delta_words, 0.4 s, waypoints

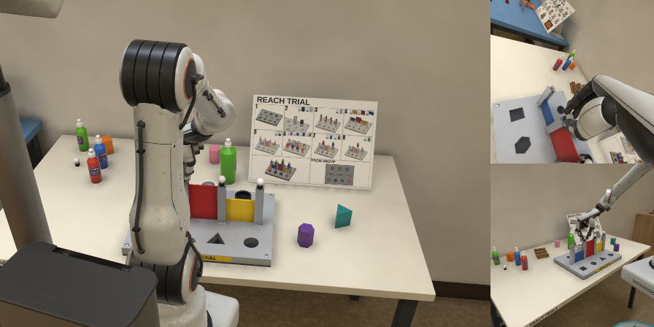R -159 778 1113, -2 100 3, -57 -4 82, 8, tips 21 50 176, 34 78 178, 8 80 178, -14 60 80, -31 59 72. Base. Camera 1736, 1 56 83, 100 -2 0

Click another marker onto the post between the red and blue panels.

R down 11 near 1 close 8t503532488i496484493m499483492r500500500l501500500 B500500500
